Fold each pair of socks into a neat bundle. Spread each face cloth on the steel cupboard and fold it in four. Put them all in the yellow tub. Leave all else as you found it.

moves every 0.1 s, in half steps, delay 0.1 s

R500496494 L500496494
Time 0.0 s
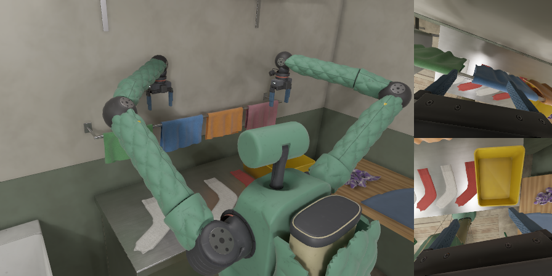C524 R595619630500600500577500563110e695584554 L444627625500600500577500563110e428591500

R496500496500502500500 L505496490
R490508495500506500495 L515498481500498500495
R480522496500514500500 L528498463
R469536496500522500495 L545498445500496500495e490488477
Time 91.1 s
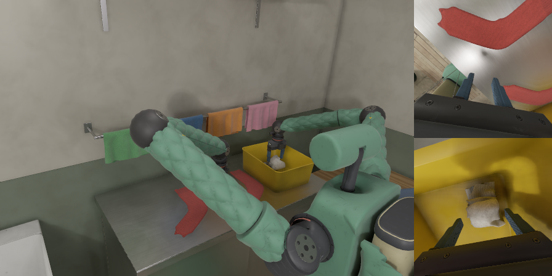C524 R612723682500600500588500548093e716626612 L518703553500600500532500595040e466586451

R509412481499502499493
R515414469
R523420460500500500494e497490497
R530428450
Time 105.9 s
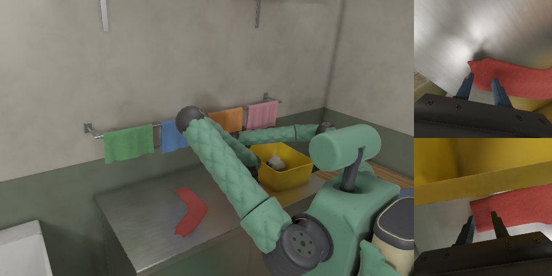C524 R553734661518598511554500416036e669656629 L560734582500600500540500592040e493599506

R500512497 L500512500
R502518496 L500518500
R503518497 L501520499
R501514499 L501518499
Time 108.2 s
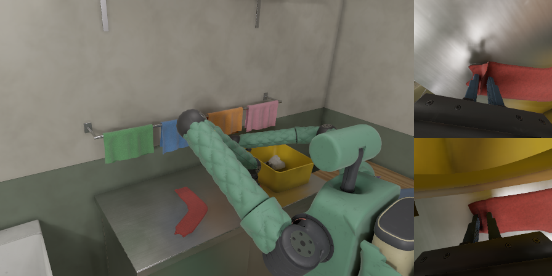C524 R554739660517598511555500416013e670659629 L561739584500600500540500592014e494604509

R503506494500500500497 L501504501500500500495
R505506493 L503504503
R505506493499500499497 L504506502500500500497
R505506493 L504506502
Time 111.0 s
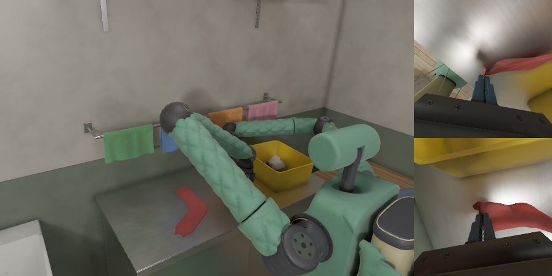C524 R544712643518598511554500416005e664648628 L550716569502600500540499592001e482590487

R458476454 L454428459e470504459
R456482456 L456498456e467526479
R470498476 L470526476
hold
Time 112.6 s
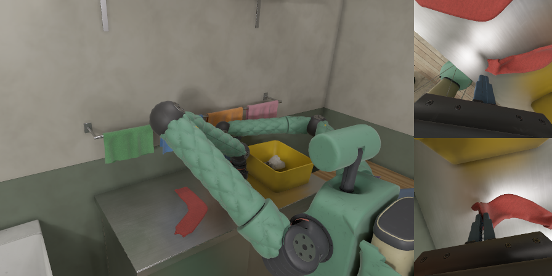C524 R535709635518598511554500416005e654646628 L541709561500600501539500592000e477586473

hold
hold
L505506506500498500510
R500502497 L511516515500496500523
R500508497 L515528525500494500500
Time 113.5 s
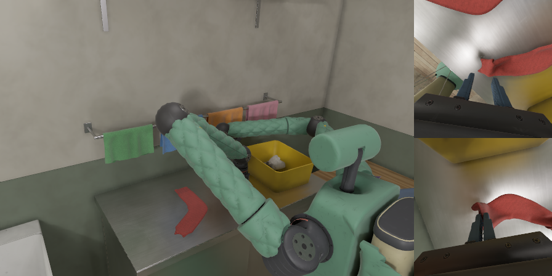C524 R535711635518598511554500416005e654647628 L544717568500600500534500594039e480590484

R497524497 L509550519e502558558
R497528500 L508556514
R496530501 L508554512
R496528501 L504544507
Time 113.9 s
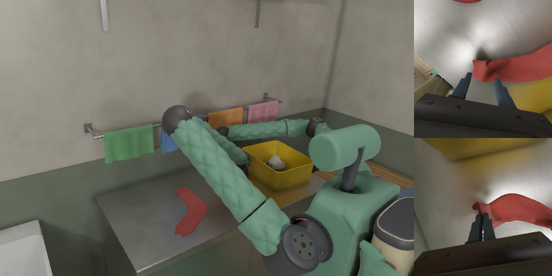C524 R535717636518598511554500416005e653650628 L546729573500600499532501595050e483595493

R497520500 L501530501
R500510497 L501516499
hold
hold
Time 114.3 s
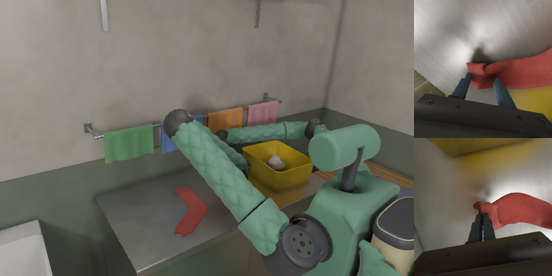C524 R534722636518598511554500416005e653652629 L547736574500600499532501595050e484600497

hold
L500502497
hold
R497500497
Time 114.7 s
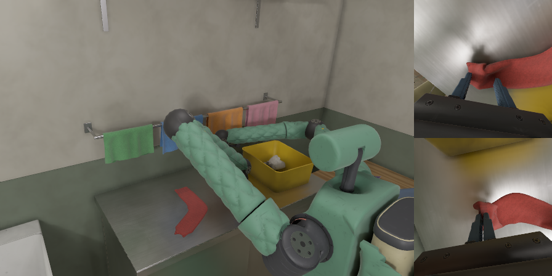C524 R534721636518598511554500416005e653652629 L547736574500600500532500595050e484600497

L500500497
hold
R499500496
hold
hold
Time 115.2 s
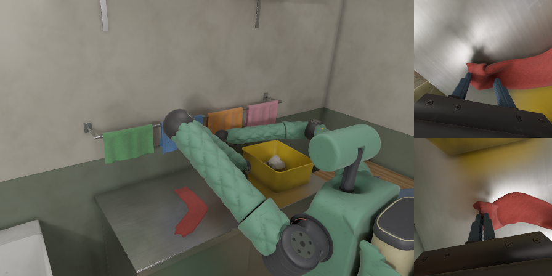C524 R534722636518598511554500416005e653652629 L546736574500600500532500595050e484600497

L500502497
L500506497
L503514497
L503516497
L501512499
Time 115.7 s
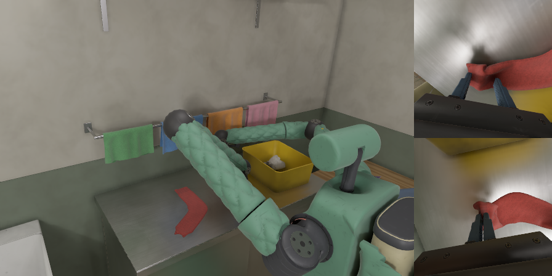C524 R534722636518598511554500416005e652652629 L547738574500600499532501595050e484601499

L500506497
L500506497
L500506497
L502506496500498500500
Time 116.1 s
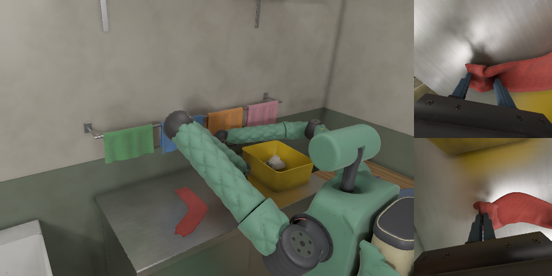C524 R534722636518598511554500416005e652652629 L547739574500600500532500595050e484602499

hold
L500506497500500500495
L501506499
L501506499500500500490
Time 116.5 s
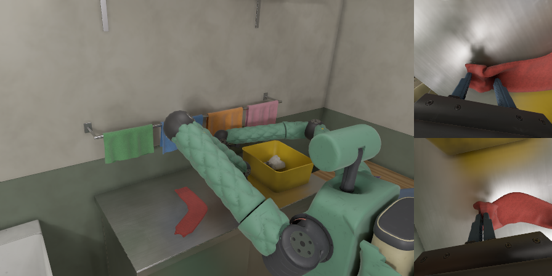C524 R534722636518598511554500416005e652652629 L547739574500600500531500595050e483602499

L503506500
L503504500499500501493
L501506501
L501506501500500500496
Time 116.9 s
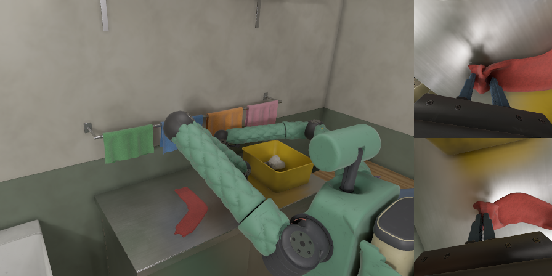C524 R534722636518598511554500416004e652652629 L547739575500600500531500595033e484602499

hold
L503506500500500500494
L501504501
L501504501500500500495
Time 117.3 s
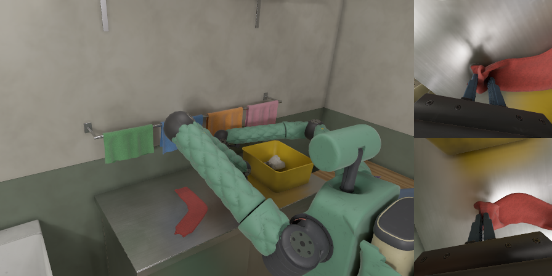C524 R534722636518598511554500416004e652652629 L547739576500600500531500595023e484602500

L501506501
L503506500500498500495
L504506502
L503504503500500500493
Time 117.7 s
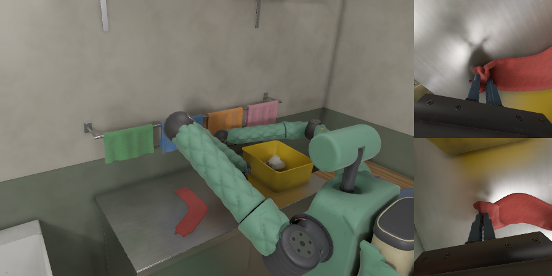C524 R534722636518598511554500416004e652652629 L547739576500600500531500595013e484603500

L503506503500500500493
L501506504
L501506504501500501500
hold
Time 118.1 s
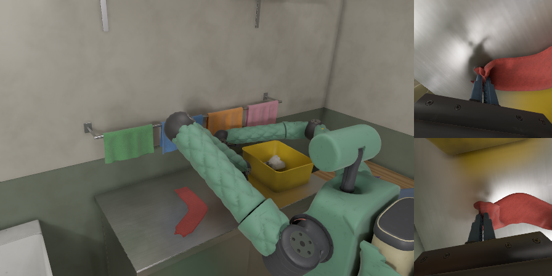C524 R534721636518598511554500416004e652652629 L548739577500600500531500595005e484603501

L503504503
hold
hold
L500506503501500499490
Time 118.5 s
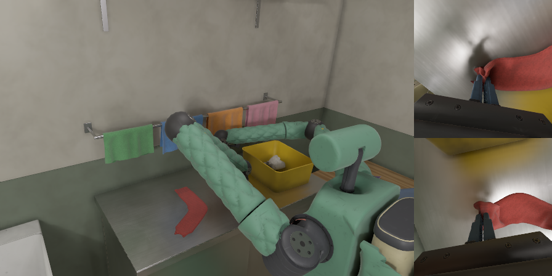C524 R534722636518598511554500416004e652652629 L548739577500600499531501595005e484603501

hold
hold
hold
hold
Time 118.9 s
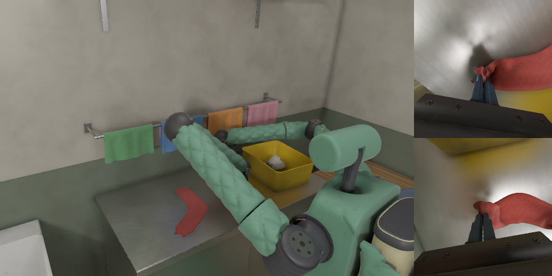C524 R534722636518598511554500416004e652652629 L548739577500600499532501595004e484604501

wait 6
R500496497 L501498501
R500492497 L501490501
R503486497 L501474499504498502500
R504480496 L502456496
R505476493 L500440492503498500500
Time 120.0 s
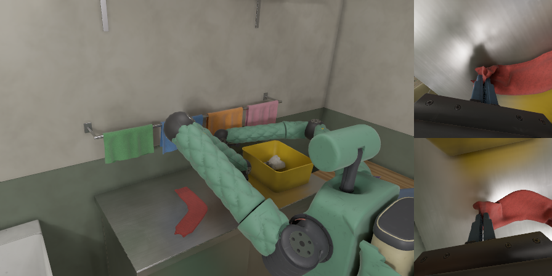C524 R534720637518598511554500416004e653651629 L548736576499600499532501595003e484601498

R503474492e470500497 L495430488e480494475
R502472493500498500500 L491426484
R500470492 L485426481504500502500
R495472486501500501500 L477420475
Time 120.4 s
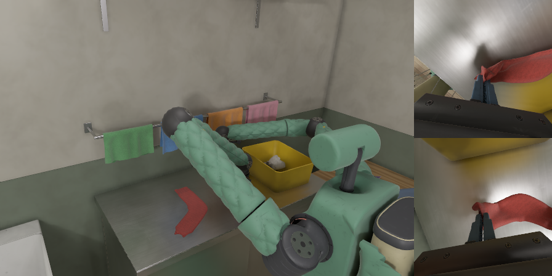C524 R535714636517598511555500416004e654648628 L547727573501600499531500595003e481595491

R489472480500500503500 L473394468503504503500
R483476475 L472406461501506501500e471500456
R477476472499500501500 L468404459501504504500e470486444
R473476468499500501500 L462412456503504506500e472488444
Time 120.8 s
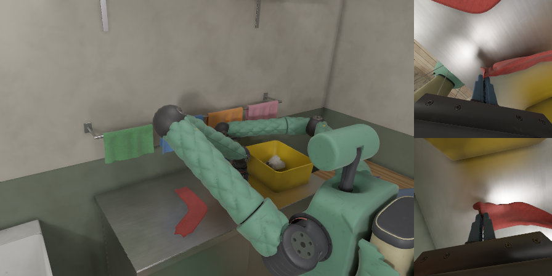C524 R533709634516598511555500416004e653646628 L543716567502600500534499594002e477591480

R470478468498500504500 L461418455503504506500e471494445
R469484469 L464492455500504503500e468526480
R478500485 L475526479e474542513
L489520500e484538523
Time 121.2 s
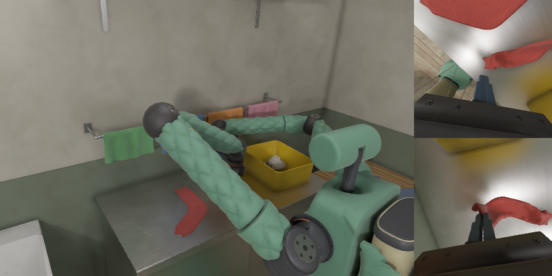C524 R527704626514598510555501416004e648644627 L535704557499600502536498593000e473585466

Le489530521
hold
hold
hold
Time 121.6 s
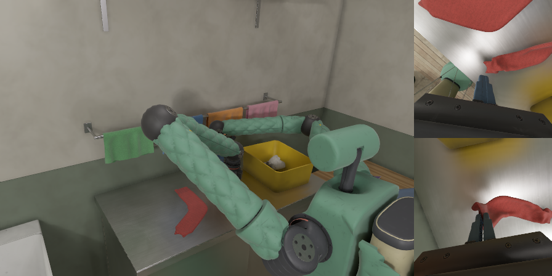C524 R526705627514599509555500416004e647645627 L534707558499600501537500593000e472586466

hold
hold
hold
R501500499 L500502497
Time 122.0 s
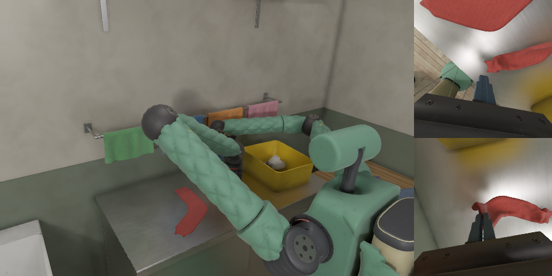C524 R526705627514599510555500416004e647645627 L534706557499600501537499593000e472586466

hold
hold
hold
R499500496
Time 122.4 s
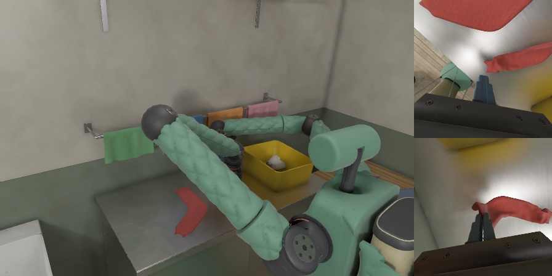C524 R526705627514599510555500416004e647645627 L534707557499600501537500593000e472586466

hold
L500502500500498500510
L503508506500494500509
L507516513500486500525
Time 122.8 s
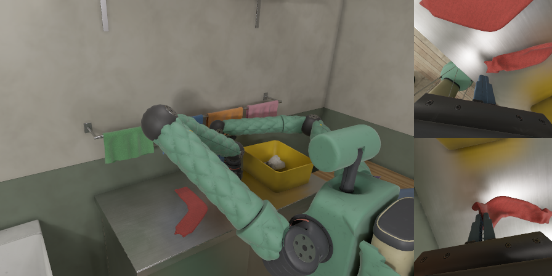C524 R526705627514599510555500416004e647645627 L534707558499600501536500593004e472587467

L508528523500478500500
L509538527500472500534
L509546527499468499500e509540568
L507548526500468497520e509542565
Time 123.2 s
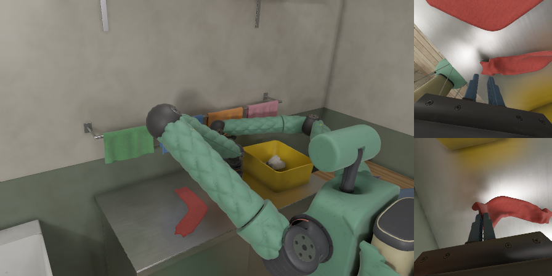C524 R526705627514599510555500416004e647645627 L535712562499600500522500598031e475588473

L506554524501474499500
L506558519500482500500
L505564514e486576562
L505564514503498500505e467598552
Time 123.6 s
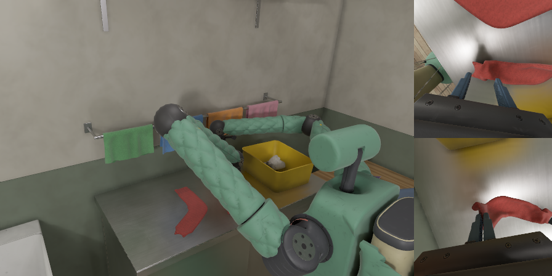C524 R526705627514599510555500416004e647645627 L536724568500600499503501600051e479591483

L502556509e466594543
R499500496 L500540503
L503518500500500500500
L503504497
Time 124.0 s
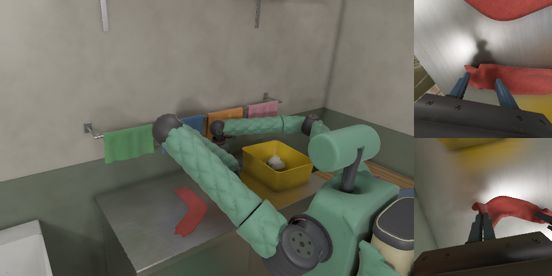C524 R526705627514599510555500416004e647645627 L537736571500600500502500600056e475602490

hold
hold
hold
hold
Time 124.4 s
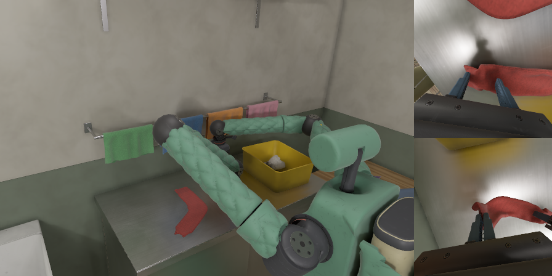C524 R526705627514599510555500416004e647645627 L537736571500600500502500600056e475602490

L501500499
L501498499
hold
hold
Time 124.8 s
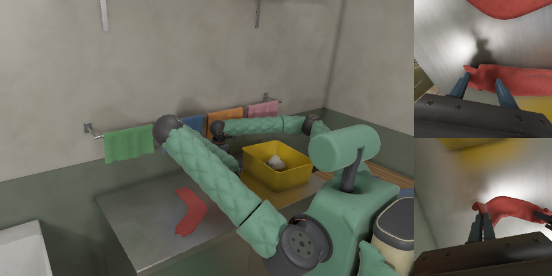C524 R526705627514599510555500416004e647645627 L537736571500600500502500600056e475602490

hold
L500506497
L503514497
L503516497
L503512497
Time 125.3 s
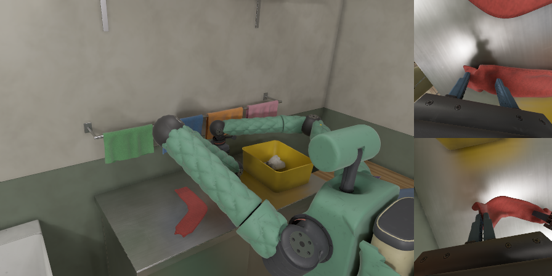C524 R526705627514599510555500416004e647645627 L537738571500600500502500600056e475603490

L502508496
L502506496
hold
L500504497
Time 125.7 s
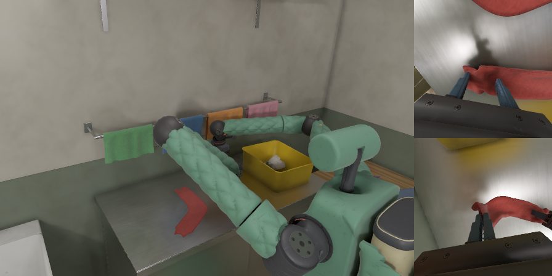C524 R526705627514599510555500416004e647645627 L537739571500600500502500600056e475604491

L500506497
hold
L501504499500500500494
hold
L501506499
hold
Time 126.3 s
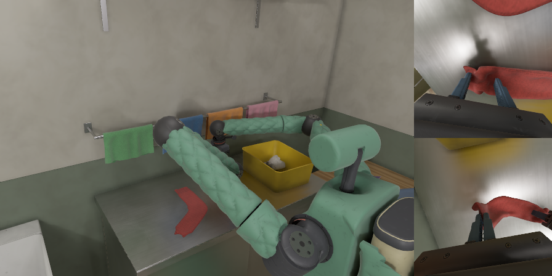C524 R526705627514599510555500416004e647645627 L537739571500600500502500600050e475604492

L500504497500500500495
L501504499
hold
hold
L501504499500500500496
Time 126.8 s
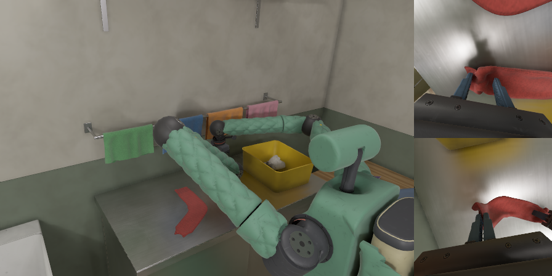C524 R526705627514599510555500416004e647645627 L537739571500600500502500600045e475604492

hold
hold
hold
L500504500500500500495
hold
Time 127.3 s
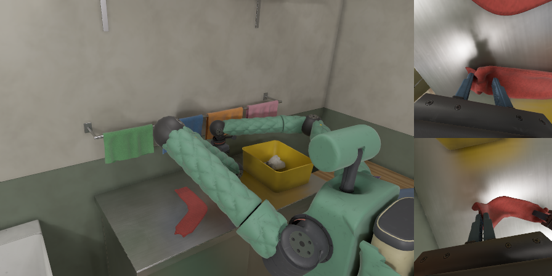C524 R526705627514599510555500416004e647645627 L537739571500600500502500600041e475604492

hold
L501506499
L501506499500500500495
L501504499
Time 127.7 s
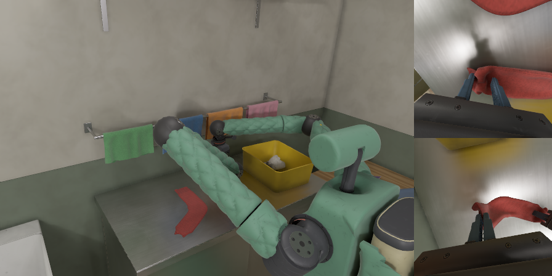C524 R526705627514599510555500416004e647645627 L537739572500600500502500600031e475605492

hold
hold
L501504499500500500495
hold
hold
